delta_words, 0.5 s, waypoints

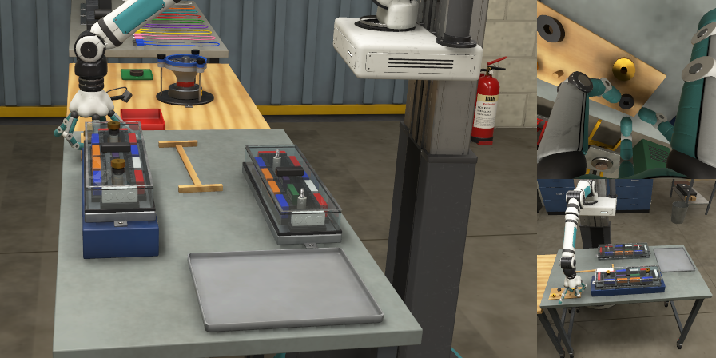R -396 709 2080, 0 100 0, -25 0 -97, 36, tips 0 -26 133, 113 -37 129, 15 21 133, -15 21 132, -112 -36 130. Base. Camera 1583, 2 35 94, 100 -5 0

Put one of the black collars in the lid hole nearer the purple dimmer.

R right 1 down 17 close 16t500507500i501500499m496494500r504494500l498500498 B500500500
